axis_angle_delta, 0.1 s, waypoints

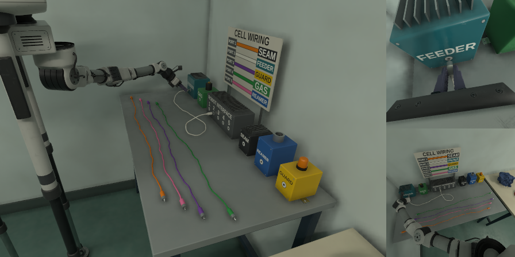R 969 354 50, 71 -16 -69, -22 -97 0, 14. Base. Camera 190 -971 583, 48 74 -48, 85 -53 3

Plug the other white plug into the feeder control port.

position: 0.6 -0.1 0.0; rotation: 0.86 -0.10 0.49 0.2; gripper: 0.0
base: 0.0 0.0 0.0
